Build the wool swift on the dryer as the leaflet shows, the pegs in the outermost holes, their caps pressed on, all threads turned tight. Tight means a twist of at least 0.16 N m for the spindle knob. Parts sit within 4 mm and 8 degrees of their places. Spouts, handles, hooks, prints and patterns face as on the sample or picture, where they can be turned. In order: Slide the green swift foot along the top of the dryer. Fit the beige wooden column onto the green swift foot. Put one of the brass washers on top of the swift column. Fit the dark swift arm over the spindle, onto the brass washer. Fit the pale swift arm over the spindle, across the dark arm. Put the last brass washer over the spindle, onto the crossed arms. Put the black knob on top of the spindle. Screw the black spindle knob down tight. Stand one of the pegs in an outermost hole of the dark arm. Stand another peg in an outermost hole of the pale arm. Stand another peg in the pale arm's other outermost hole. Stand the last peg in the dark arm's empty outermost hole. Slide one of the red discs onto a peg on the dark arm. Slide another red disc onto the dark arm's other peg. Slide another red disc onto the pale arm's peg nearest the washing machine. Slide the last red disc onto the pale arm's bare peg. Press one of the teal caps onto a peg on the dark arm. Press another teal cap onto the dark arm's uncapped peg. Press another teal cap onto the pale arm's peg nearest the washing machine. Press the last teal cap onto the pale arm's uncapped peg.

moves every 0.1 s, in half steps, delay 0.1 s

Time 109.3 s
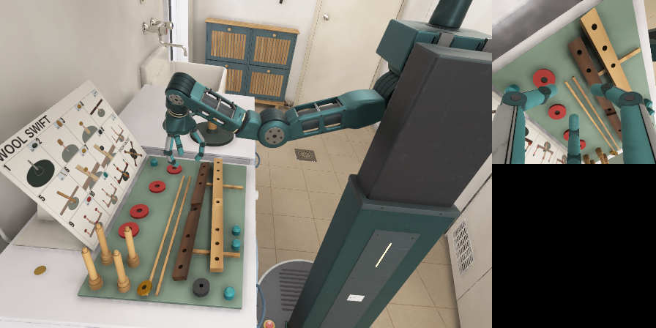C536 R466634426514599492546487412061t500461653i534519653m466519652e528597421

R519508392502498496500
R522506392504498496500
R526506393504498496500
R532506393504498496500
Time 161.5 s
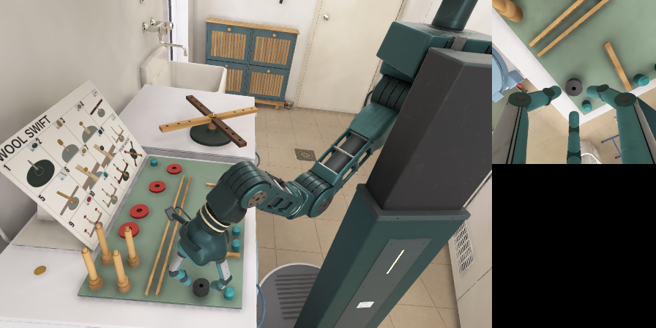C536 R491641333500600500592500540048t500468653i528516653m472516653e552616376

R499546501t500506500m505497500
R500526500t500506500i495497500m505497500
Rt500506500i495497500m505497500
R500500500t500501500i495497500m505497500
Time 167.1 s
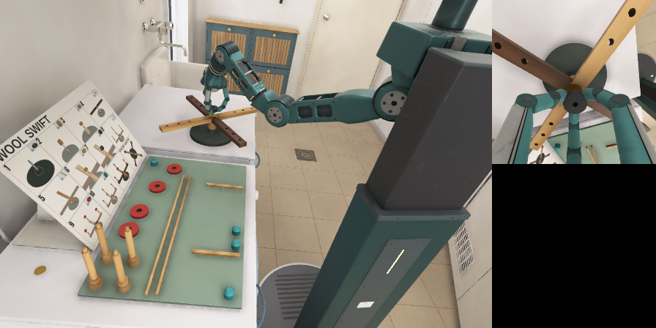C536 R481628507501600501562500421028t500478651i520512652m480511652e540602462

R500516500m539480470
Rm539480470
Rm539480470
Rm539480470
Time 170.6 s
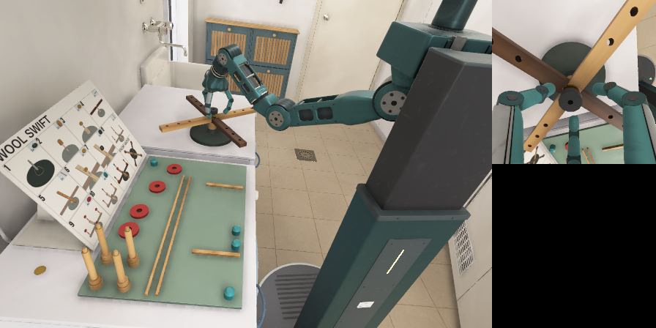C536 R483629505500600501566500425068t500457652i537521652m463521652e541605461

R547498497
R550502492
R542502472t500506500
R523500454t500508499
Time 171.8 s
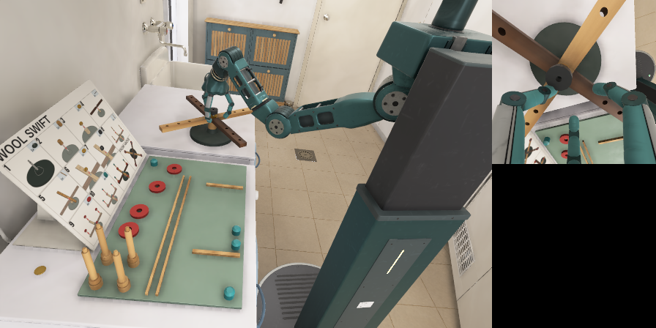C536 R482629497500600499566499425066t500461652i537521652m463521652e541610456

R533500543t500496500
R549500526
R555500503
R547500477t500504500
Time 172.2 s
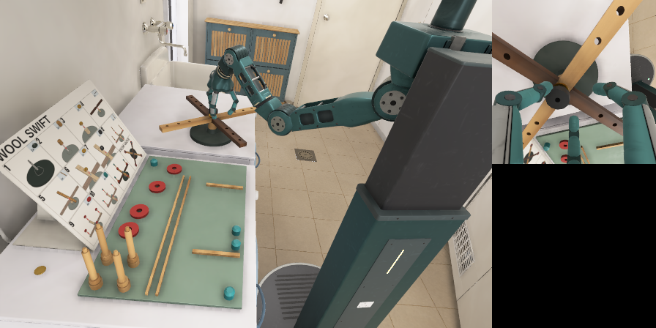C536 R488629504500600500566500425072t500452653i537521652m463521652e544609461

R530502459t500506500
R504502449t500507500
R480500447t500507499
R453502453t500505499
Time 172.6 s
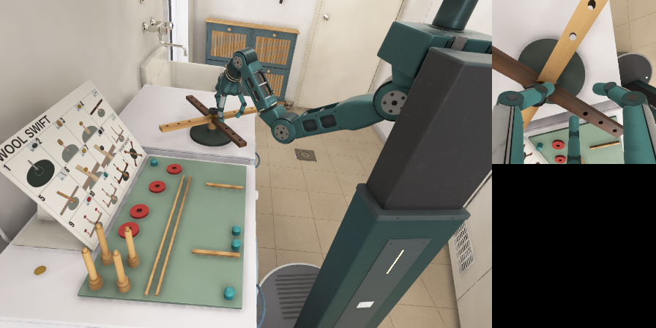C536 R494629498500600500564500423067t500459652i537521652m463521652e547616458

R443502477
R447502505t500497501
R462500530t500496501
R484498548t500497501
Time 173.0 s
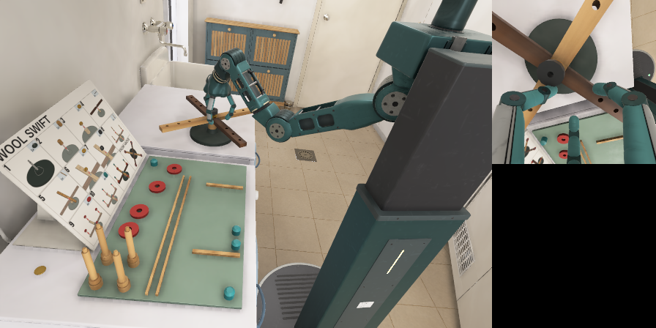C536 R484629494500600500566500424065t500462652i537521652m463521652e542612455

R504498551t500495501
R527500549t500495500
R544502535
R555500512
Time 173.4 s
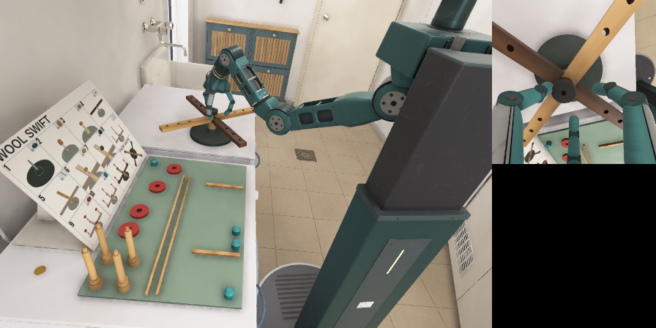C536 R485629503500600500566500425071t500454653i537521652m463521652e542608460

R551500485t500504500
R534500463t500505500
R514500451t500507499
R489500447t500507499
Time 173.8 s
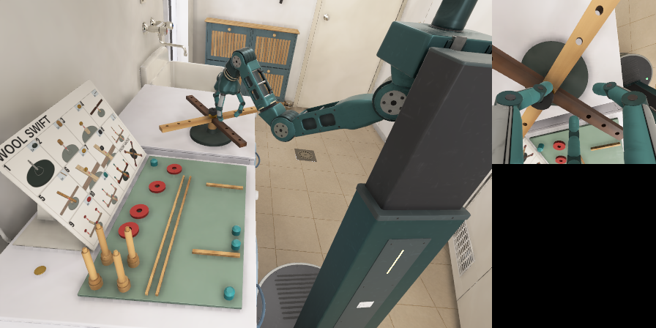C536 R494629501500600500565500424071t500453653i537521652m463521652e547614459

R463500452t500506499
R447500473
R445500497t500497501
R457502524t500496501
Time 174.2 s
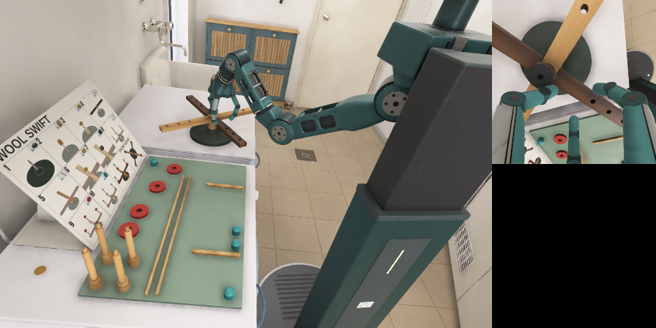C536 R487629493500600500565500424065t500462651i537521652m463521652e544614455

R476500542t500495501
R497500549t500495501
R511498547t500495501
R516500534t500497500
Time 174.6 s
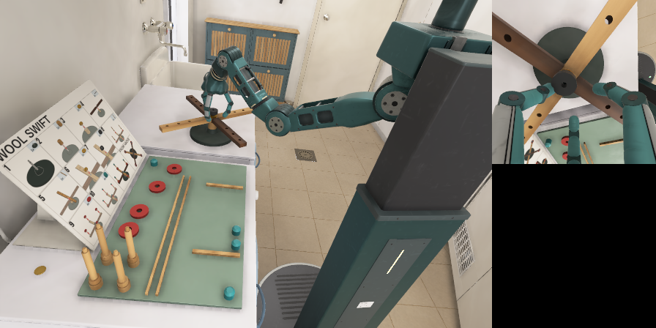C536 R482630500500600500566500425069t500456653i537521652m463521652e541608458

hold
Rt500501500
Rt500502500
hold
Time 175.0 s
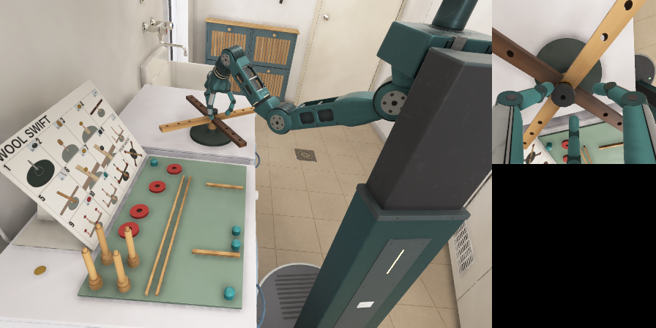C536 R484630503500600500565500424070t500455653i537521652m463521652e542608460

Rt500503500
R500500497
Rt500503499
Rt500503499
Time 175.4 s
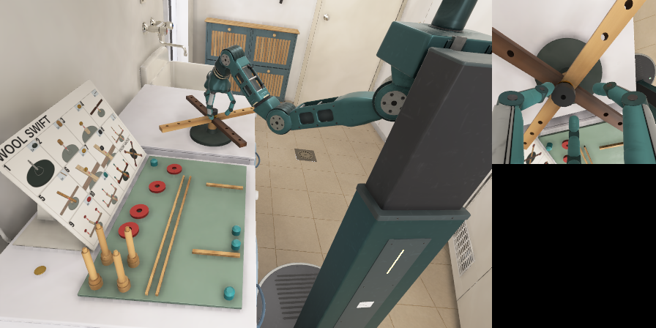C536 R484630503500600500565500424070t500456653i537521652m463521652e542608460

Rt500504499
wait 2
R517500501t500505499
R538500503
R551500493
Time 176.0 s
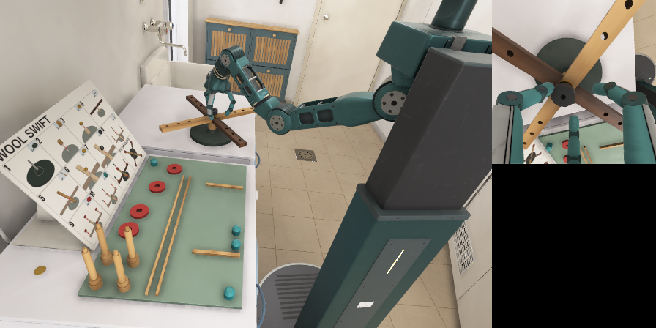C536 R485630503500600500565500424070t500455653i537521652m463521652e543609460

R552500473t500509499
R533500453t500512499
R505500441t500512499
R472498447
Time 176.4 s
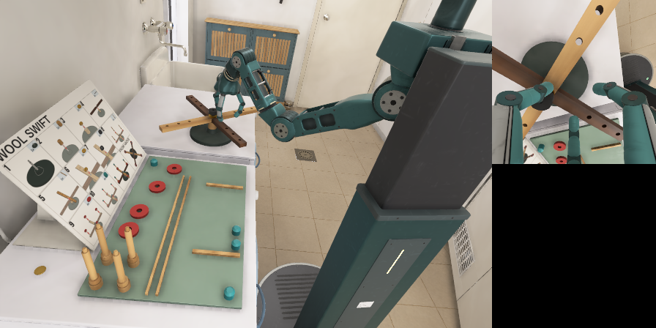C536 R494630500499600500565500424068t500457652i537521652m463521652e547615458

R452500466t500501500
R451500497t500496501
R458500523t500495501
R475498540t500495500
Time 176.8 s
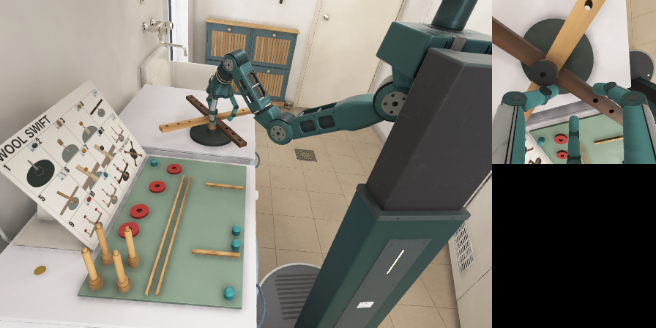C536 R486630493500600500565500424065t500463652i537521652m463521652e543613455

R494500552t500493501
R520500550t500493501
R545500542
R558502515
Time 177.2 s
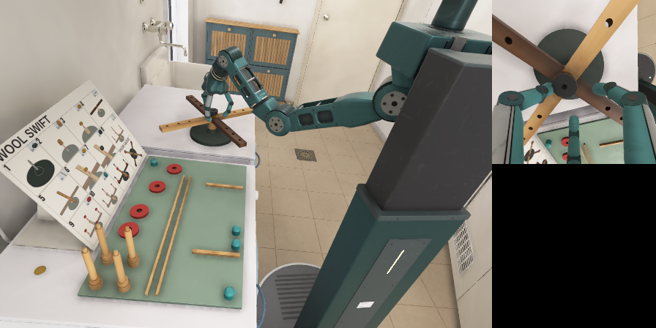C536 R483630501500600500566500425070t500455653i537521652m463521652e542609459

R557500488t500504499
R537502490501500499500t500506499
R509502513t500509499
R482502528t500508499
